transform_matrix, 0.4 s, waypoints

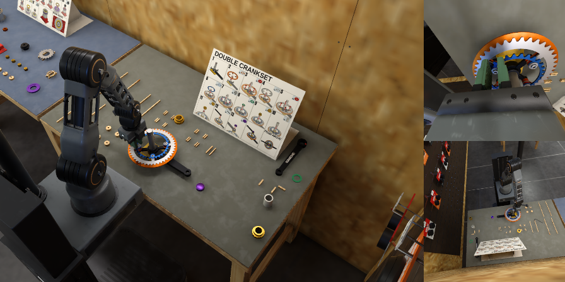R 340 79 75, 0 0 -100, 100 -2 0, 15. Base. Camera -278 -723 1273, 51 36 -78, 58 -82 0
matrix: 0.017 1.000 -0.001 0.340 1.000 -0.017 -0.001 0.079 -0.001 -0.001 -1.000 0.075; gripper: 0.015
base: 0.000 0.000 0.000

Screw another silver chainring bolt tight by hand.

matrix: -0.747 0.664 0.001 0.329 0.664 0.747 -0.001 0.074 -0.001 0.000 -1.000 0.075; gripper: 0.014
